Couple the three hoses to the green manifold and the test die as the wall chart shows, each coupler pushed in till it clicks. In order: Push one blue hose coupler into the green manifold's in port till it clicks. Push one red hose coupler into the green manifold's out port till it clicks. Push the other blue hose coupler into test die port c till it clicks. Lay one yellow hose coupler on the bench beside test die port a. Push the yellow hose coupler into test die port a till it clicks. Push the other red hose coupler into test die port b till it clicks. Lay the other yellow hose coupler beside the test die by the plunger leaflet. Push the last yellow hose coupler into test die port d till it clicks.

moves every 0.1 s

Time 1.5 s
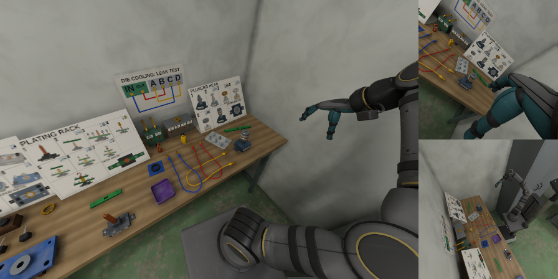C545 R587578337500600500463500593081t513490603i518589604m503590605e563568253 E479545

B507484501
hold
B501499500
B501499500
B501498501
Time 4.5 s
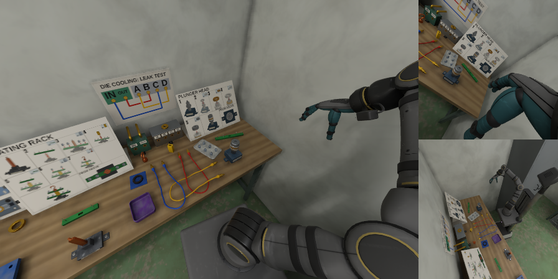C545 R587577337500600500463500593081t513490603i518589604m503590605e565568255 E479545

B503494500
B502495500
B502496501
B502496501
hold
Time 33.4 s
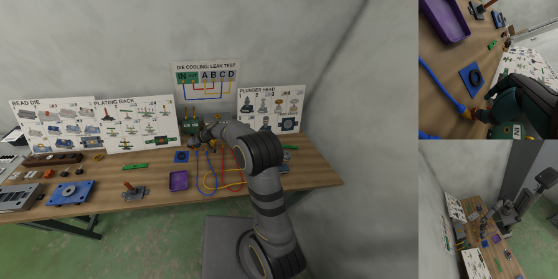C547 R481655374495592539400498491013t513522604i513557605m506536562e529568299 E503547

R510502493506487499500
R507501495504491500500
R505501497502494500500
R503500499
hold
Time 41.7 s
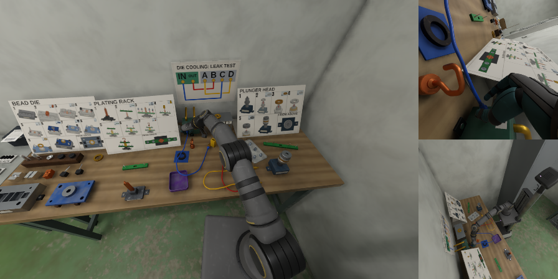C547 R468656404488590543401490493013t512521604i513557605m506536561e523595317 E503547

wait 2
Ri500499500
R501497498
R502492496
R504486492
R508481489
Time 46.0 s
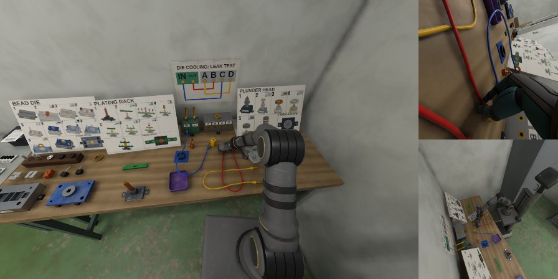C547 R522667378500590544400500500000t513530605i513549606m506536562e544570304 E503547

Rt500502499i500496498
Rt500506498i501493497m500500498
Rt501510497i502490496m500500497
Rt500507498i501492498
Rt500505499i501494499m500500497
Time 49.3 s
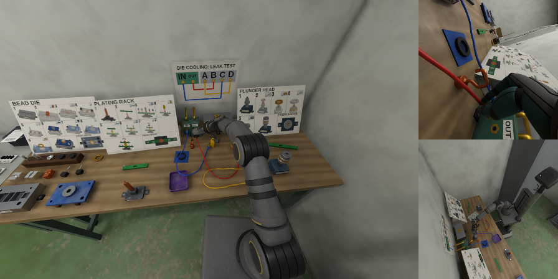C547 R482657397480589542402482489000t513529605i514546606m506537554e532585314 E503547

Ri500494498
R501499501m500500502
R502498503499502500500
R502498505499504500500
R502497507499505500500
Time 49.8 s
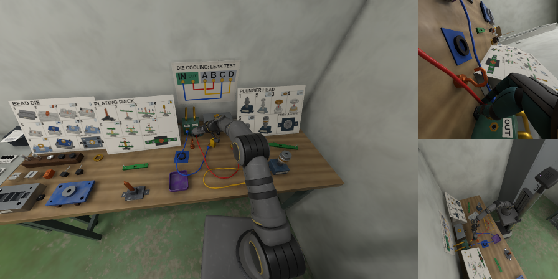C547 R482657398480589542402482491000t512530605i513547606m506537557e532585314 E503547

R502497508499506500500
R502497509499506500500
R501499509499505500500
R499500509500503500500
R497502508
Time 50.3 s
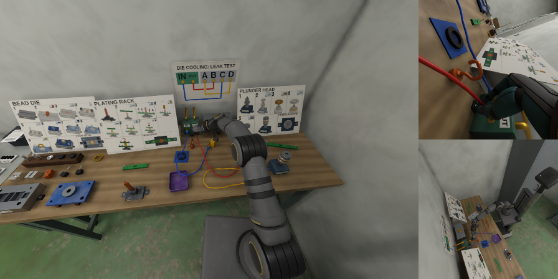C547 R483656402484589542402483499000t512530605i513547606m506537557e531587315 E503547

R496500507500502500500
R497500505499503500500
R499498505498503500500
R501498507498503500500
R501498511t500508498i501493498
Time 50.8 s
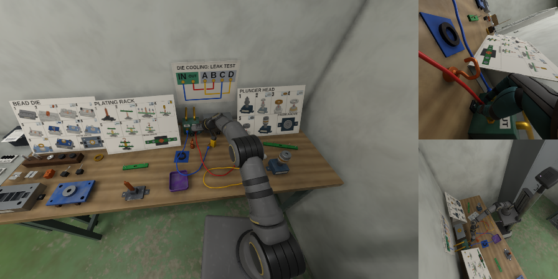C547 R481657403485590540402483502000t513529605i514546606m506537557e530589316 E503547

R501498515500502500500t500509498m500500499
R502499519t500510497i501492497
R504499521t499512497i501492497m500500498
R506500520m500500498
Rm500500498
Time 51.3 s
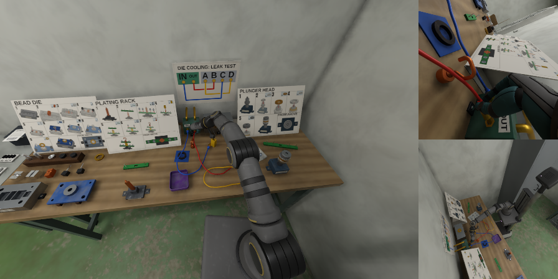C547 R479656407484591538402482502000t520532605i515548607m506537555e529594319 E503547

hold
hold
hold
R509501510
R510501507
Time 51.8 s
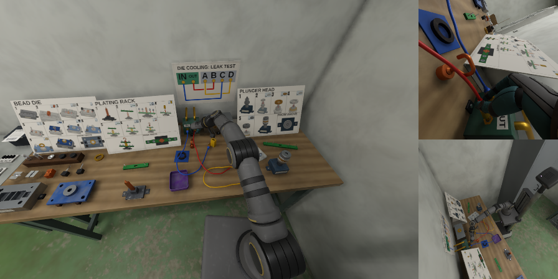C547 R480656407484591539402482502000t519533605i516549607m506537554e529594320 E503547

R510501504
R507501501
hold
hold
hold
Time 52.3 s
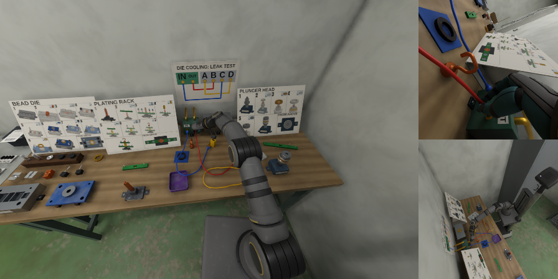C547 R481656406485590540402482503000t514531605i515548606m506537554e530591317 E503547

R503500506
R502500509
R502500512
R502500514
R502500514
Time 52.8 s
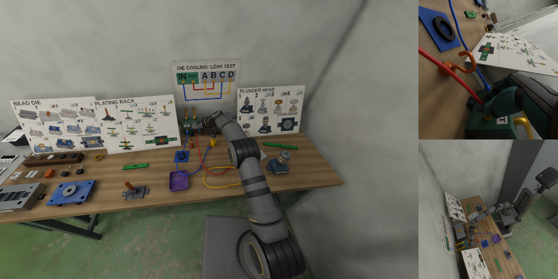C547 R481656408485591540402482503000t514530605i515547606m506537554e529594319 E503547

hold
hold
hold
R503500506
R503500502
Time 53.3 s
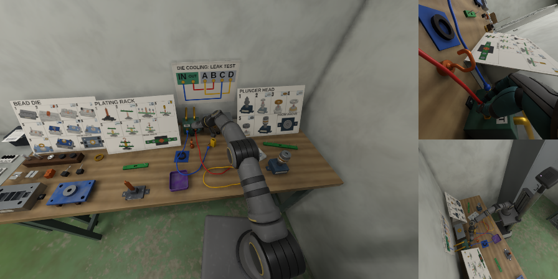C547 R481656408485591539402482503000t515529606i515546606m506537554e529595319 E503547

R503500499
R502500496
R502500496t499506497i500495498m500500501
Rt500498499i499504499m500500505
Rt500492499i498509499m500499507
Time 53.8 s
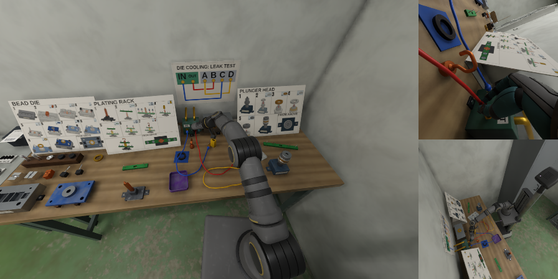C548 R481656406486590540402483504000t512530605i514548606m506537555e530591317 E503547

Rt501491500i499510499m500499506
R501499499
Rm499500502
Rt500499500i500501500
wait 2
R501498499
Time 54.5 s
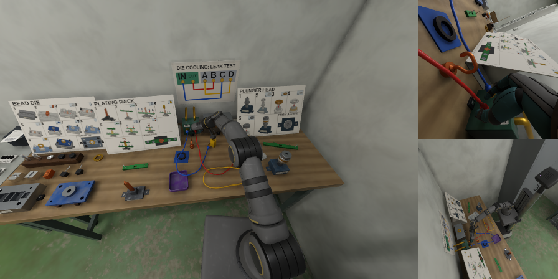C547 R481656406486590540402483504013t513521605i513557605m505536562e530591317 E503547

R502494497
R503488494
R505483490
R508481485500502499500
R514486479501505496500e500467478
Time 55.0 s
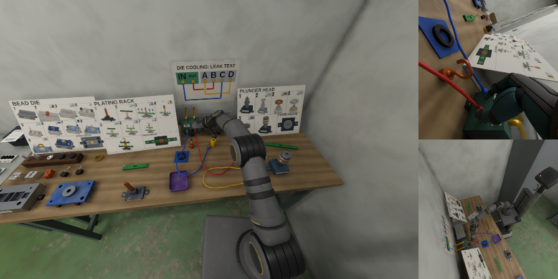C548 R482652403486590541402483504013t513521605i513557605m505536562e531585314 E503547

R521493473503509494500
R528498465504512491500
R532501460504514490500
R531507461503513490500
R526513466503511491500
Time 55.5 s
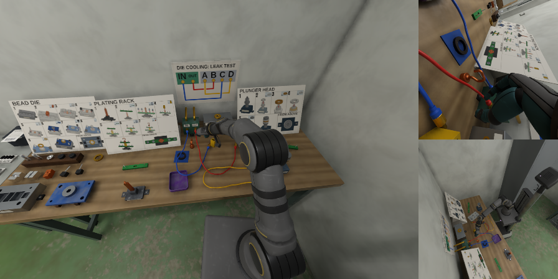C547 R494650388504588547402494521013t513521605i513557605m505536562e533567299 E503547

R520516476502508493500
R513513483501506495500
R508508491
hold
hold
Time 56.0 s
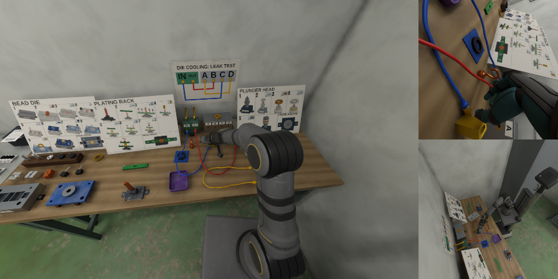C547 R500655381514587548404500529013t513521605i513557605m505536562e535564295 E503547

hold
hold
hold
R500504500
R500510500
R500517501501500500500
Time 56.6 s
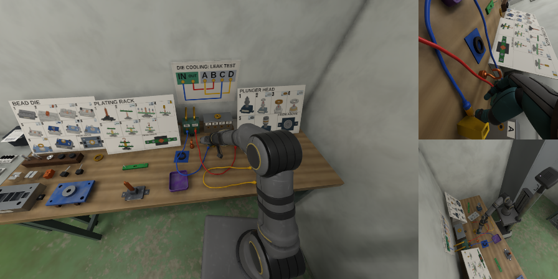C547 R500657381514587548404500529013t513521605i513557605m505536562e535564296 E503547

R500522501501499500500
R501522501
R500520500t500503500i500499500
R500517500t500505500i500496500
R501514500t500505500
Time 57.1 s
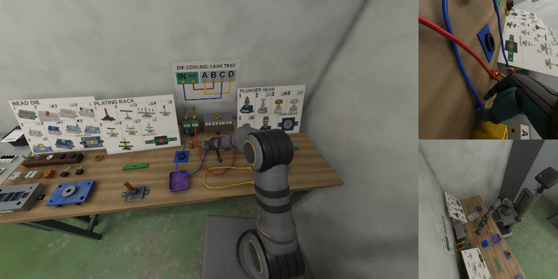C547 R499666381514586548404500528009t513525605i513556605m505536562e535568301 E503547

Rt500505500i500496500
R501503500t500504500i500496500
Rt500504500i500496500
Rt500505500i500496500
Rt500506500i500495500
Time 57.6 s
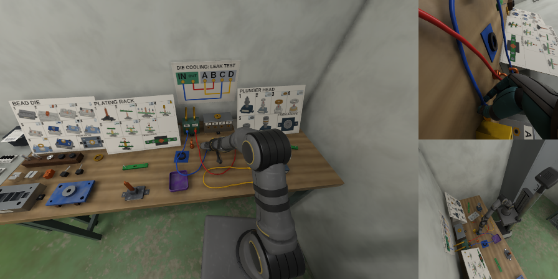C547 R499667381514586549404500528001t512530605i513551606m505536562e535569302 E503547

Rt500506500i500495500
Ri501494500
R501501501t501504498i501495498
Rt501511496i502489496m501500498
R501500501t501512496i502488496m501500497
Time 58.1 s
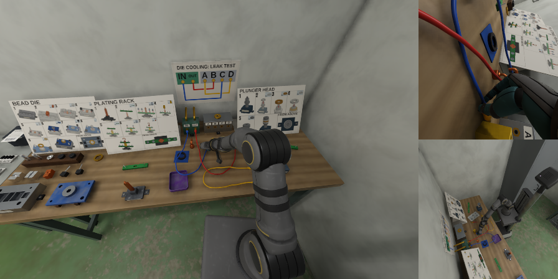C547 R499667381514586549404499528000t512532605i513549606m505536561e535569302 E503547

R500496498
R497490496m500500497
R493479492t501510497i502490497m500500497
R492471488t501508498i501493498
R501466485500499500500m500500498
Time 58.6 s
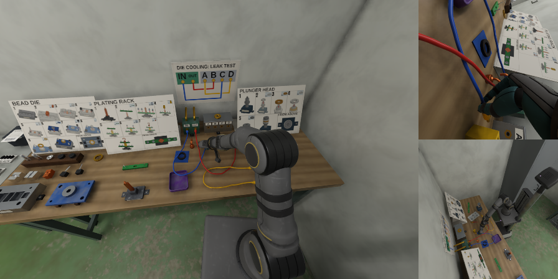C547 R497660378514586549404500528000t512532605i513549606m506536557e535566298 E503547

R513466484500497500500
R527472489500495500500
R537480497500492500500
R546491511499489500500t501509497i502491497
R549499524499486500500i502490497
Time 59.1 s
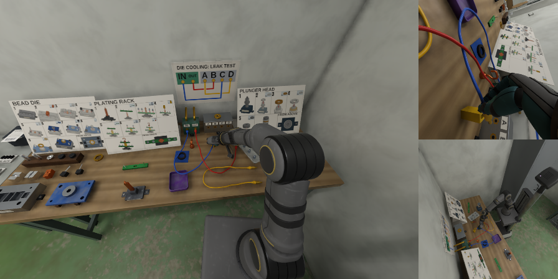C547 R510651377508586550401500517000t512533605i513549606m506536556e540560290 E503547

R546505532499485500500t501507498i501492498
R539507535499485500500
R529508534500487500500m500500501
R519509533500489500500t500509497i501491497
R511509533500491500500t501510497m500501500
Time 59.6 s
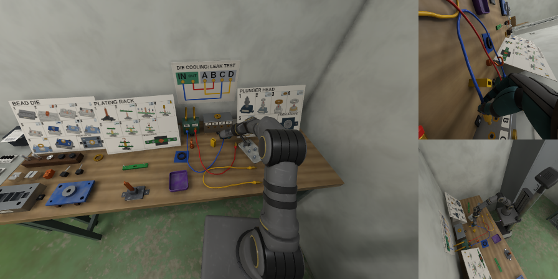C547 R524654392498587550400500497000t512532605i513549606m506536557e545570304 E503547

R505509532500492500500i502490497m500501499
R502508527501494500500t501511497i502489497m500501498
R500506521501496500500i502489496m500500498
R500503512501498500500m500500498
Ri501490497
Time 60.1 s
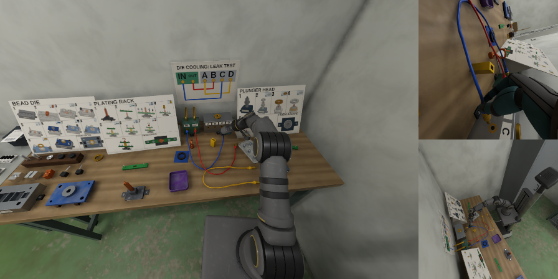C548 R524657401494587550401500489000t513533605i513549606m506537554e546582313 E503547

Rt500508498i501492498m499500500
Rm500500502
hold
R501499501
R501499503500498500500
R502498506500496500500
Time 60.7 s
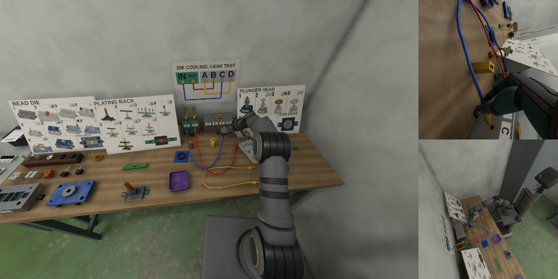C547 R524657402494587550401500488000t512532606i513549607m506537556e546582314 E503547

R503497509500494500500
R503497510500493500500
R501499510500494500500
R498501509
R497502508500498500500
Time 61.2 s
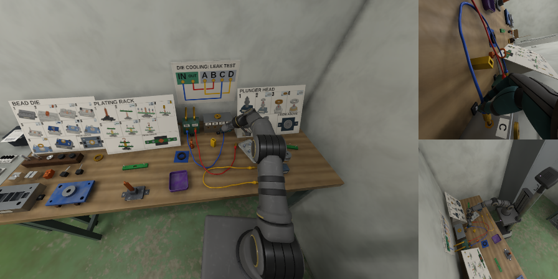C548 R524657406490587549402500480000t512533606i513549607m506537556e547589317 E503547

R497501507
R499500506499497500500
R501498506499496500500
R502498509499497500500
R502499513
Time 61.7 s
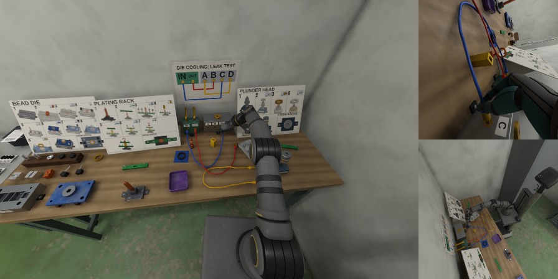C547 R524657409488587547403500476000t515533606i513550607m506537556e547595320 E503547

R501500516t499509497i502489497
R500500515t498510497
Ri501487496m500500499
R500500510t496510496
Ri501486495m500500498
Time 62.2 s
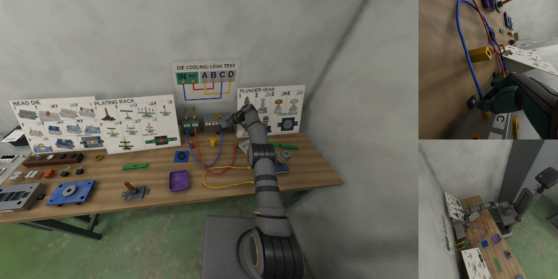C547 R524656413488588546403500475000t518535605i514551607m506537555e547605324 E503547

hold
hold
R501501504
R501501501
R501500498
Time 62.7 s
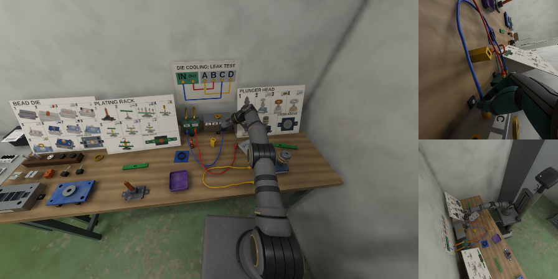C547 R524656413488588547403500475000t518535605i514550607m506537554e547603323 E503547

R501500496t496510497i501486496m500500499
R501500496t496505498i501491497m500500501
Rt497495499i501500498m500498503
Rt498489499i500506498m499499507
Rt498488499i500508499
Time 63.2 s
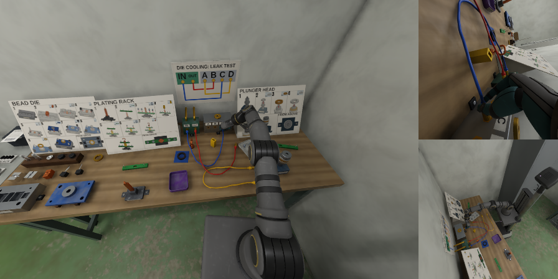C548 R524657411488587547403500476001t514530605i513551605m506536557e547599321 E503547

R501499499t499490500i499508500m500500504
Rt499495500i499503500m500500502
Rt500499500m500500502
Ri500499500
hold
R500498499
R501494496
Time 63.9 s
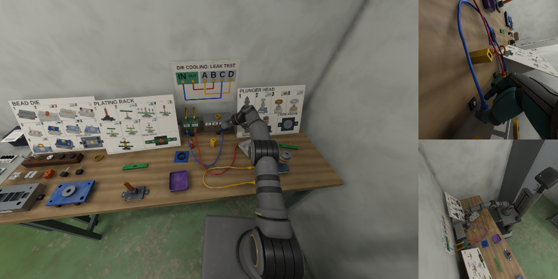C547 R524657410488587547403500476013t513521604i513557605m505536562e547598321 E503547

R502489493
R503484491500501500500
R504482490500502499500e495476490
R504486492499505498500
R504491494499509496500
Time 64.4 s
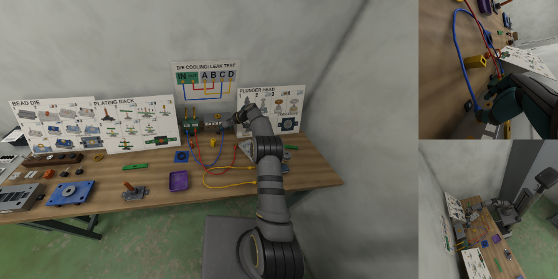C547 R525651407490587548402501479013t513521604i513557605m505536562e546589318 E503547

R504497497500513494500
R505498498500516492500
R505499497500518492500
R506499496499520492500
R507499494499521492500
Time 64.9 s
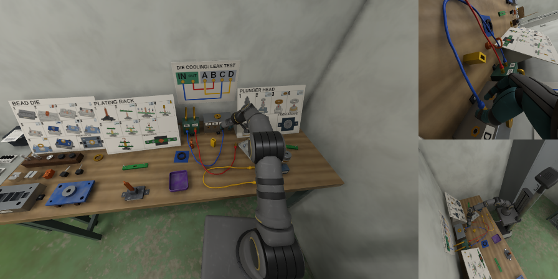C547 R528650406511588547401511502013t513521604i513557605m505536562e541580312 E503547

R508499492499521492500
R509499490499522493500
R509499488498522494500
R509500488498522494500
R509500488498522494500
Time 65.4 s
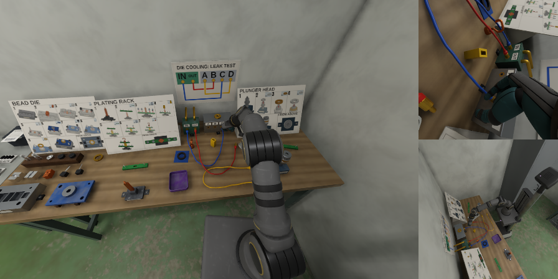C547 R532650401534586537408522534013t513521604i513557605m505536562e534573306 E503547

R510500487498522494500
R510499485498522495500
R511499483498522496500
R512499481499522496500
R513499478500522497500e476496484
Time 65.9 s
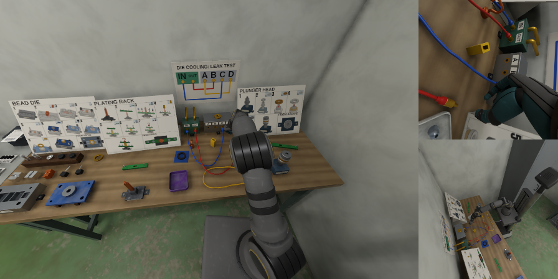C547 R537650394550584521426529561013t513521604i513557605m505536562e526570300 E503547

R514500475500522498500
R514499472501523499500
R516499469501523500500
R516499466502523500500
R517500464502522501500
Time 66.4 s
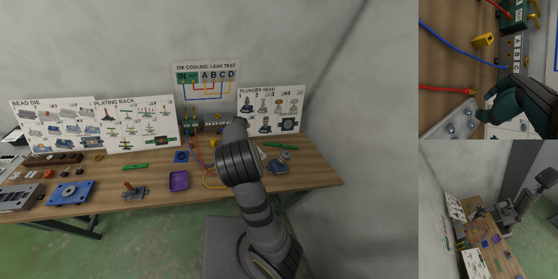C547 R544650381555583504452528583013t513521604i513557605m505536562e517567291 E503547

R517501462503522501500
R518502461504522501500
R518505458505522501500
R518507457506521501500
R516510459506518501500
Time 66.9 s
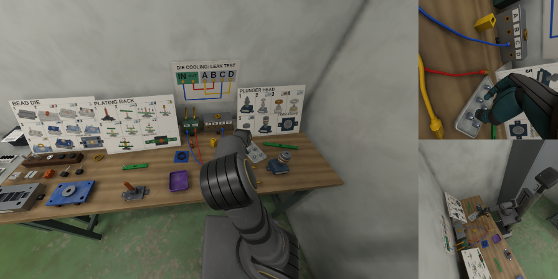C547 R551651363552585492481521596013t513521604i513557605m505536562e510565279 E503547

R514511464506515501500
R511510472505511500500
R508508480504508500500
R505505489
R503502495
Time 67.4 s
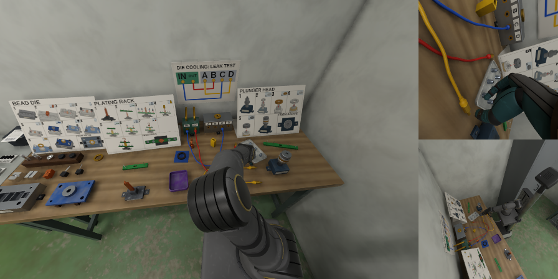C547 R555655351550586490497513599013t513521604i513557605m505536562e507565272 E503547

hold
hold
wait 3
R500501501
hold
hold
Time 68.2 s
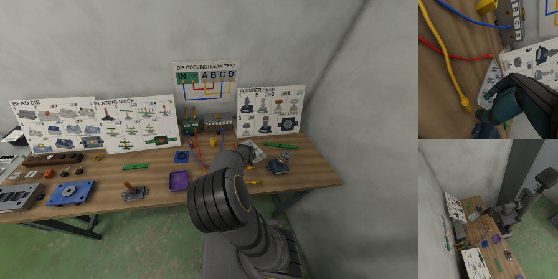C547 R555656350550586490497514599013t513521604i513557605m505536562e507565272 E503547

hold
R500503501498500500500
R498508501496500500500
R496514501494500500500
R495518501493499500500
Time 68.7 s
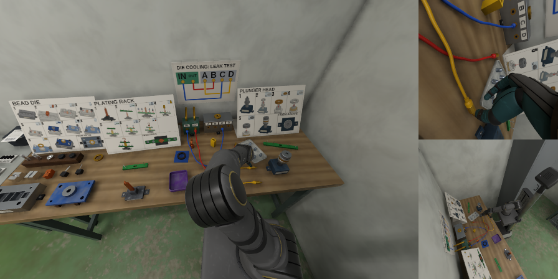C547 R554659351550585485497518598013t513521604i513557605m505536562e506567275 E503547

R496520500493499499500
R497519499495499500500t500502500i500498500
R499517498497500500500t500505500i500495500
R500514498
Rt500504500i500495500
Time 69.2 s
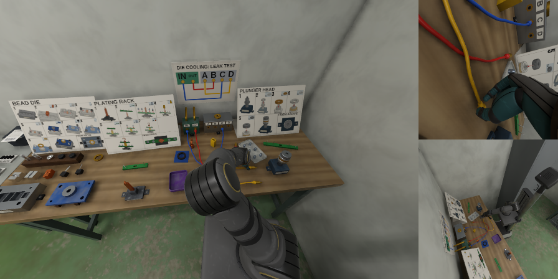C547 R553667350551584481497524597006t513526604i513553605m505536562e504570280 E503547

Rt500504500i500495500
Rt500504500i501495500
Rt500504500i501495500
R501500500t500504500i501495500
Ri500497500
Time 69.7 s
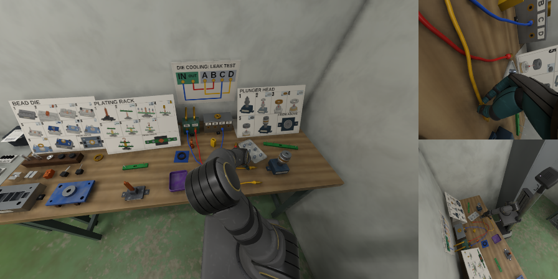C547 R553667350551584481497524597000t513530605i514548606m505536562e504570280 E503547

Rt500503499i500496498m500500499
Rt500509497i501490496m500500497
hold
R500499500m500500497
R500494500m500500497
